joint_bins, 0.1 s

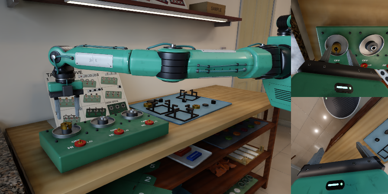R joints 116 53 -80 135 -57 100 -78, 341 -197 295, 0 0 -100, 28 96 -1, 110. L joints 78 95 -75 40 88 -93 134, 258 965 131, 0 0 -100, 15 -99 0, 52. Torso joints 569. Base. Camera -522 961 381, 91 -35 -24, -36 -93 0

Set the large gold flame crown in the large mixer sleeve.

128 128 128 128 128 128 128 255 128 131 129 145 129 126 130 121 128 128 128 128
